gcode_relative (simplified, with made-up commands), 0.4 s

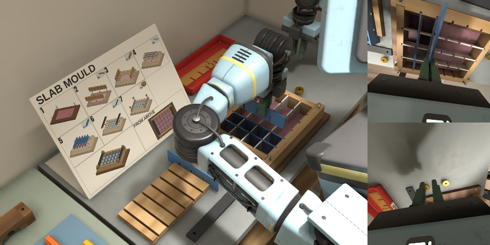R 585 -321 98, -1 0 -100, -99 -11 1, 17. L 460 -22 125, 0 0 -100, 14 -99 0, 3. Base. Camera -92 717 971, 55 -46 -70, -66 -75 -2

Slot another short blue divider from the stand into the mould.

T2 G91 G1 X-1.9 Y-32.6 Z-16.2 A0.0 B0.0 C0.0 S0.3
